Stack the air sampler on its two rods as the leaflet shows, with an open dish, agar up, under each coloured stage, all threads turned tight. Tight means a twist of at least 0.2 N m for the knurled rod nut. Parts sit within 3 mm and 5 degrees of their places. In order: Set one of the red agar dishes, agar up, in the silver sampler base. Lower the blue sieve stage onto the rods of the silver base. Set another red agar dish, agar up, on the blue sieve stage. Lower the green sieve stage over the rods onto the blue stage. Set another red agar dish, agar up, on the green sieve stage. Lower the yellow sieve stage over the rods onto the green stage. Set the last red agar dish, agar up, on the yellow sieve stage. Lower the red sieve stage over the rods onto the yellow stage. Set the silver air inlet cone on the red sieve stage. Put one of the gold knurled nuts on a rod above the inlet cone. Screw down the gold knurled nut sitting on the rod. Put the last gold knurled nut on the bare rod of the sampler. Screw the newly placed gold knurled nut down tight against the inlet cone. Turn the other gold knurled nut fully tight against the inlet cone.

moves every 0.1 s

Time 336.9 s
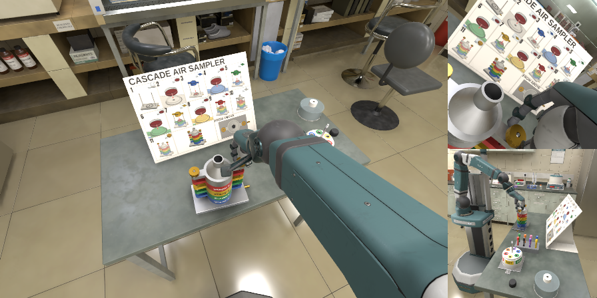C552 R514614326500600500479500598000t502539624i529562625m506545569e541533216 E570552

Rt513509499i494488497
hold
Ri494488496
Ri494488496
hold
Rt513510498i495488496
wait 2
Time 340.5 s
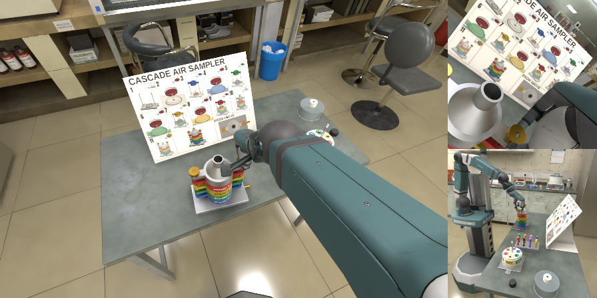C552 R514614326500600500479500598009t515531624i515567625m507544565e541533216 E570552

hold
Rm500501499
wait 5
Rt501510497i502490497m500500501
Rt500497500i500503500m500500502
Rt499495500i501505500m500500503
Rt494497500i506503500
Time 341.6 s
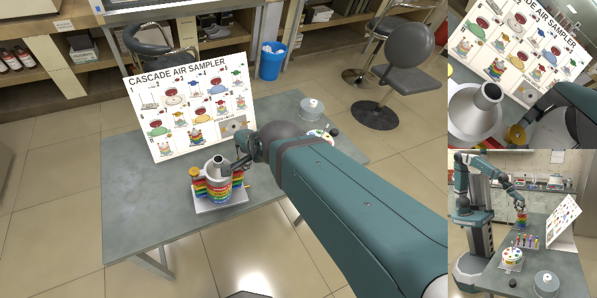C552 R514614326500600500479500598013t514529624i515570625m507545565e541533216 E570552

Rt488501500i512498500m500500502
Rt485506500i514494500m500500502
Rt489508500i510492500
Rt498510500i502491499m500500502
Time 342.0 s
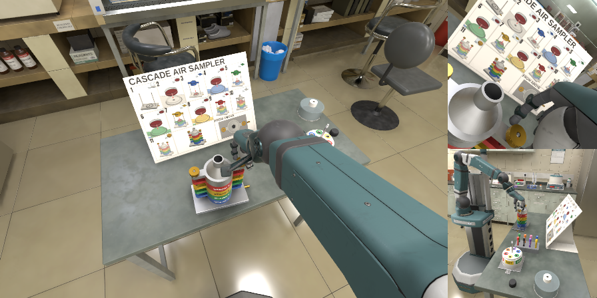C552 R514614326500600500479500598008t499532624i530566625m506545567e541533216 E570552

Rt508514499i495487497
Rt513516497i493484495
Rt513509498i493487496
Rt513509498m500500501
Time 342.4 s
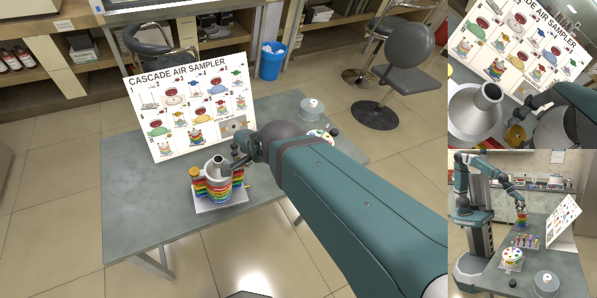C552 R514614326500600500479500598000t502538624i529562625m506545569e541533216 E570552

Rt513509498
Rt514510497i494487495
Rt514511496i493487494
Rt515512495i493486494
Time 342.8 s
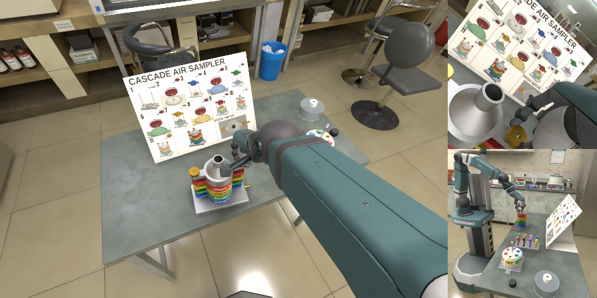C552 R514614326500600500479500598002t503536624i526563626m506545570e541533216 E570552

Rt516513495i494485494
Ri496484495
Ri497484495
R500499498t509496501i496501500
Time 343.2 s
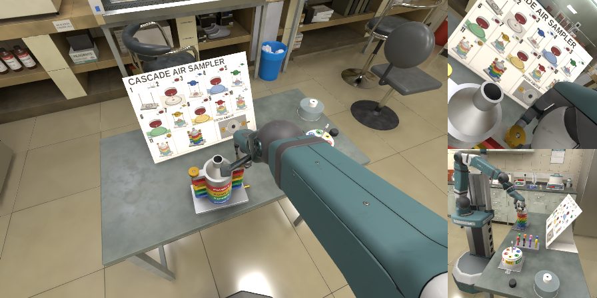C552 R514614326500600500479500598006t505535623i518566625m506545570e541533216 E570552

Rt509493501i498504500
Rt508492501i500505500
Rt499496500i504502500
Rt491500500i510499500
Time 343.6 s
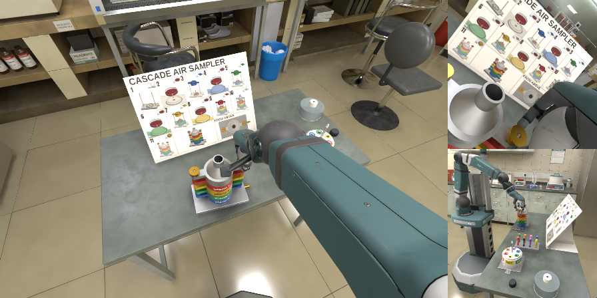C552 R514614325500600500479500598016t514527624i516571625m507545570e541533216 E570552

R501500500t486505500i514495500
Rt487508500i513493500
Rt494509500i505492499
Rt504512499i497488498
